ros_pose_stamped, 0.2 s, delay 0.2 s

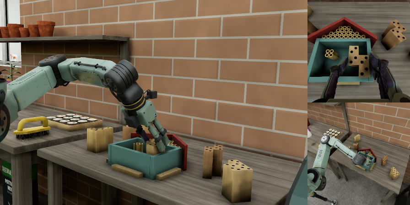R 664 -179 102, 57 5 -82, 9 -100 0, 60. Base. Camera -19 -880 360, 69 71 -14, 72 -69 3
pose: {position: {x: 0.6641, y: -0.1792, z: 0.1023}, orientation: {x: -0.952, y: -0.045, z: -0.302, w: 0.014}}
gripper: {position: 0.0598}
base: {forward: 0.0000, left: 0.0000, turn_left: 0.000}

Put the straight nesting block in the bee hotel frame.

pose: {position: {x: 0.6668, y: -0.1725, z: 0.1463}, orientation: {x: -0.952, y: -0.045, z: -0.302, w: 0.014}}
gripper: {position: 0.0655}
base: {forward: -0.0001, left: 0.0001, turn_left: 0.000}
